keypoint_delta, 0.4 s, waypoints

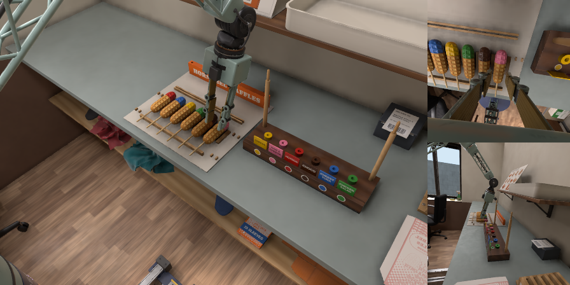R -42 753 796, -22 97 -14, 76 8 -65, 42. Camera 1622, -5 74 67, 100 7 0

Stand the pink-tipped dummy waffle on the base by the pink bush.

R498543501501500501501499501
